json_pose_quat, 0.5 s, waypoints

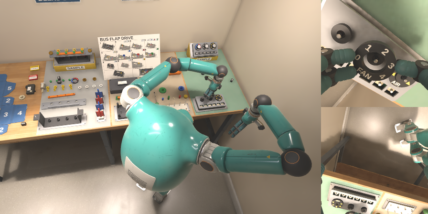R 290 -301 245, 0 0 -100, -93 36 0, 126, tips 0 -75 146, 12 74 147, -12 74 147. L 519 -40 78, 0 1 -100, 99 -16 -1, 44, tips 0 32 129, 12 -29 131, -12 -29 131. Base. Camera -443 -192 1217, 49 26 -83, 58 -81 8
{"right": {"position": [0.290, -0.301, 0.245], "rotation": [0.002, 0.565, -0.825, 0.001], "gripper": 0.126, "thumb": [0.000, -0.075, 0.146], "index": [0.012, 0.074, 0.147], "middle": [-0.012, 0.074, 0.147]}, "left": {"position": [0.519, -0.040, 0.078], "rotation": [0.004, -0.763, -0.646, 0.000], "gripper": 0.044, "thumb": [0.000, 0.032, 0.129], "index": [0.012, -0.029, 0.131], "middle": [-0.012, -0.029, 0.131]}, "base": [0.000, 0.000, 0.000]}

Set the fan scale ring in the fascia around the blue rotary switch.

{"left": {"position": [0.519, -0.051, 0.063], "rotation": [0.000, -0.752, -0.659, 0.001], "gripper": 0.029, "thumb": [0.000, 0.029, 0.129], "index": [0.012, -0.028, 0.130], "middle": [-0.012, -0.025, 0.130]}}
